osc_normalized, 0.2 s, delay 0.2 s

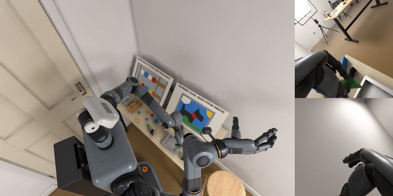R 560 -206 674, 89 44 -13, 46 -86 23, 96, tips 17 -13 122, 29 106 123, 6 107 125, -18 107 121. L 430 14 104, 1 -1 -100, 2 100 -1, 0, tips 16 -35 123, 24 -57 124, 6 -45 63, -13 -42 57. Base. Camera 157 -317 1249, 17 56 -81, 91 -40 -9

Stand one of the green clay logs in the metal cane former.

[0.000, 0.000, 0.000, 0.000, 0.000, 0.000, -1.00, 0.000, 0.000, 0.000, 0.000, 0.000, 0.000, 0.000, 0.000, 0.000, 0.000, 0.000, 0.000, -0.088, 0.023, -0.019, -0.006, -0.001, -0.366, 1.00, 0.000, 0.000, 0.000, 0.000, 0.000, 0.000, 0.000, 0.000, 0.000, 0.000, 0.000, 0.000, 0.000, 0.000, 0.000]
